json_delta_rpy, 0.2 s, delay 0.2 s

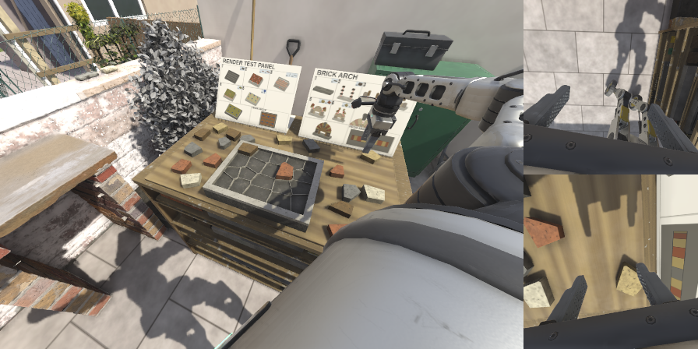R 291 -677 100, 1 1 -100, 58 -82 0, 70. L 330 400 359, 0 0 -100, 33 -94 0, 110. Base. Head -37 47. Camera 103 -48 497, 54 -41 -73, -60 -80 0

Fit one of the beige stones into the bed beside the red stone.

{"right": {"position": {"x": -5.0, "y": -18.6, "z": -3.0}, "rotation": {"roll": 0.0, "pitch": 0.1, "yaw": -8.4}}}
